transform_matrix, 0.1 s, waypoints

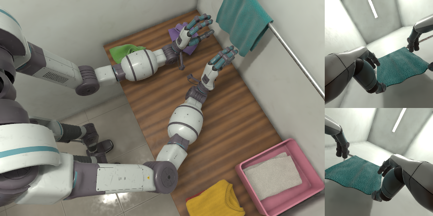R 832 -20 296, 93 17 32, -31 -5 95, 70, tips 21 13 153, 30 103 155, 6 103 155. L 820 150 288, 94 -12 31, 31 -4 -95, 70, tips 21 -13 153, 30 -103 155, 6 -103 154. Base. Camera 346 -388 1148, 13 30 -94, 91 -41 0
right matrix: -0.179 -0.312 0.933 0.832 0.984 -0.051 0.172 -0.020 -0.006 0.949 0.316 0.296; gripper: 0.070; thumb: 0.021 0.013 0.153; index: 0.030 0.103 0.155; middle: 0.006 0.103 0.155
left matrix: -0.131 0.311 0.941 0.820 -0.991 -0.042 -0.124 0.150 0.001 -0.949 0.314 0.288; gripper: 0.070; thumb: 0.021 -0.013 0.153; index: 0.030 -0.103 0.155; middle: 0.006 -0.103 0.154
base: 0.000 0.000 0.000

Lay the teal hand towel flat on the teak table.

right matrix: -0.173 -0.388 0.905 0.870 0.985 -0.063 0.161 -0.018 -0.005 0.919 0.393 0.296
left matrix: -0.134 0.393 0.910 0.857 -0.991 -0.051 -0.125 0.153 -0.003 -0.918 0.396 0.288; gripper: 0.069
base: 0.000 0.000 -0.001
